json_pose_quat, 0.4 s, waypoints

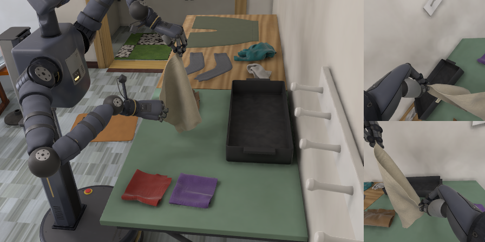R 478 -88 221, 17 73 -66, 98 -9 15, 0, tips 15 45 125, 22 52 126, 5 48 125, -12 47 122, -28 49 110. L 541 41 402, 29 11 -95, -93 28 -25, 0, tips 16 -44 125, 22 -51 126, 6 -48 125, -13 -47 122, -27 -49 109. Base. Camera 801 -1345 1019, -16 82 -55, 99 15 -6
{"right": {"position": [0.478, -0.088, 0.221], "rotation": [0.220, -0.652, -0.637, -0.347], "gripper": 0.000, "thumb": [0.015, 0.045, 0.125], "index": [0.022, 0.052, 0.126], "middle": [0.005, 0.048, 0.125], "ring": [-0.012, 0.047, 0.122], "little": [-0.028, 0.049, 0.110]}, "left": {"position": [0.541, 0.041, 0.402], "rotation": [0.149, -0.597, 0.787, -0.043], "gripper": 0.000, "thumb": [0.016, -0.044, 0.125], "index": [0.022, -0.051, 0.126], "middle": [0.006, -0.048, 0.125], "ring": [-0.013, -0.047, 0.122], "little": [-0.027, -0.049, 0.109]}, "base": [0.000, 0.000, 0.000]}

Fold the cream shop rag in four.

{"right": {"position": [0.508, -0.116, 0.245], "rotation": [0.128, -0.670, -0.673, -0.286], "thumb": [0.020, 0.086, 0.102], "index": [0.018, 0.027, 0.113], "middle": [0.005, 0.036, 0.119]}, "left": {"position": [0.553, 0.069, 0.376], "rotation": [0.128, -0.630, 0.762, -0.078], "thumb": [0.020, -0.082, 0.102], "index": [0.019, -0.026, 0.114], "middle": [0.005, -0.038, 0.119], "little": [-0.027, -0.048, 0.109]}}
